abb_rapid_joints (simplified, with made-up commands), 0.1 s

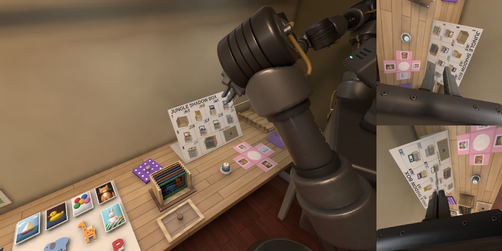R joints -5 142 46 139 -52 19 112, 417 -260 379, 55 8 -83, -80 33 -50, 1. L joints 143 2 -96 99 -70 23 81, 476 -45 405, 45 -18 -88, 81 -34 48, 18. Torso joints 661. Base. Camera 202 577 721, 50 -67 -55, -82 -57 -5
T_ROB_R: MoveAbsJ [-5.4,141.6,45.5,138.6,-51.6,19.1,111.6], v10, fine, tool0;
T_ROB_R: g_MoveTo 1.2;
T_ROB_L: MoveAbsJ [142.9,2.2,-96.2,98.5,-69.7,23.2,81.5], v10, fine, tool0;
T_ROB_L: g_MoveTo 18.2;
Set_torso [660.5];
Set_base [0.0,0.0,0.0];

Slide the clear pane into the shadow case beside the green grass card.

T_ROB_R: MoveAbsJ [-12.0,145.3,55.1,138.0,-54.7,17.2,118.1], v400, fine, tool0;
T_ROB_R: g_MoveTo 0.2;
T_ROB_L: MoveAbsJ [144.6,-3.3,-94.1,95.6,-69.6,22.9,85.2], v300, fine, tool0;
